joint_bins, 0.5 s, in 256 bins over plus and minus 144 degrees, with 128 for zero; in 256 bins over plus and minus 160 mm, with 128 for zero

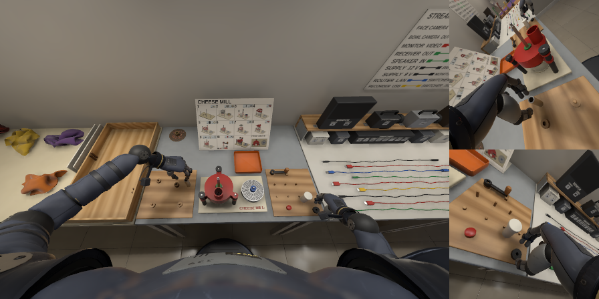R joints -36 28 17 108 31 -41 5, 317 -428 903, 1 1 -100, 98 -17 0, 35, tips 14 22 124, 24 72 125, 6 72 125, -10 40 66, -21 39 60. L joints 24 49 -48 95 82 -56 -57, 442 202 962, 0 0 -100, -18 98 0, 29, tips 15 -24 124, 24 -69 125, 7 -69 125, -10 -40 66, -21 -39 60. Torso joints 924. Base. Head 0 54. Camera 123 1 1625, 58 0 -81, 0 -100 0

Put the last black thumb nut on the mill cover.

129 127 127 125 127 130 127 74 129 131 129 128 124 128 128 124 128 128 128 128 128 128 128 128 128 128 128 128 128 128 78 128 128 128 128 128 128 128 128 128 128 128 128 128 128 128 128 128 128 128 128 128
